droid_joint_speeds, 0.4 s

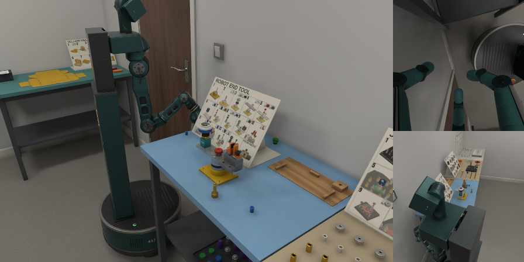R joints 15 -3 135 -12 -91 -168, 374 -107 720, 3 -4 -100, -85 53 -5, 55, tips 0 -56 152, 22 13 152, -22 13 153. Torso joints 505. Base. Camera -225 -1610 1529, 33 84 -44, 93 -37 -2

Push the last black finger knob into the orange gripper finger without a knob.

[-0.10, 0.33, 0.17, -0.57, -0.09, 0.03, 0.63, 0.000, 0.000, 0.000, 0.000, 0.000, 0.000, 0.000, 0.000, 0.000, 0.000, 0.000, 0.000, 0.000]
